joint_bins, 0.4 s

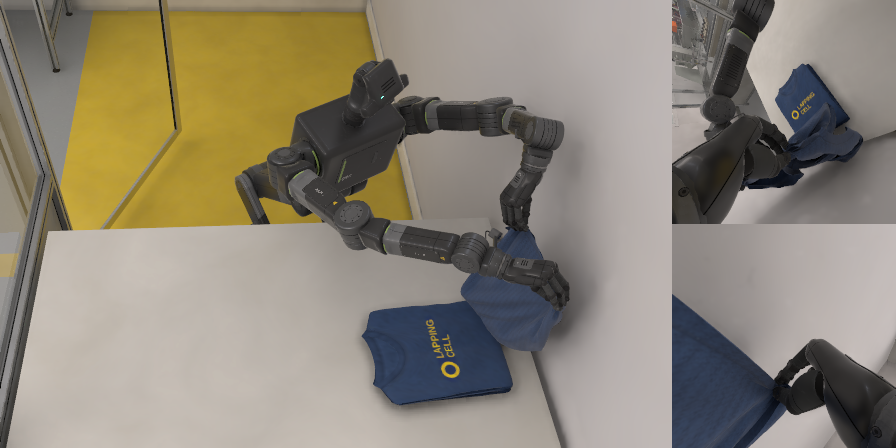R joints 114 3 -72 30 86 -21 -16, 833 4 1187, 75 29 -59, 45 42 79, 0, tips 15 33 124, 21 47 124, 8 49 126, -13 47 122, -27 49 110. L joints 135 10 -84 36 111 -97 -80, 624 98 1188, 51 23 -83, 19 91 36, 1, tips 15 -50 122, 21 -68 125, 5 -65 126, -13 -62 121, -28 -64 109. Torso joints 171. Base. Camera 1240 -1002 2465, -50 42 -76, 57 82 8

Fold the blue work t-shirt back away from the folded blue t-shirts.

133 148 126 158 125 110 140 0 128 128 128 128 128 128 128 128 128 128 128 128 128 128 128 131 131 136 144 134 128 151 1 128 128 128 128 128 128 128 128 128 128 128 128 128 128 128 128 128 128 128
